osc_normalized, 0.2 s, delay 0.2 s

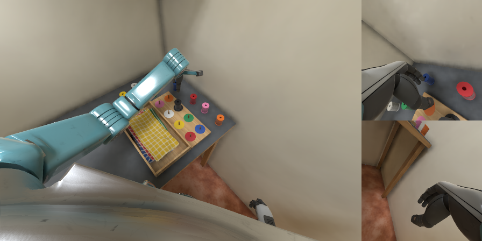R 201 -268 663, 10 0 -100, 100 0 10, 34, tips 15 22 125, 21 71 125, 4 71 126. L 612 174 875, 0 0 -100, -91 -42 0, 50, tips 15 -15 124, 21 -79 125, 4 -79 126. Base. Camera 128 19 1366, 51 15 -85, 27 -96 0

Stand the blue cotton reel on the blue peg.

[0.000, 0.000, 0.000, 0.000, 0.000, 0.000, 0.29, 0.000, 0.000, 0.000, 0.000, 0.000, 0.000, 0.000, 0.000, 0.000, 0.115, 0.047, -0.014, -0.003, 0.009, 0.006, -0.04, 0.000, 0.000, 0.000, 0.000, 0.000, 0.000, 0.000, 0.000, 0.000, 0.000, 0.000, 0.000]
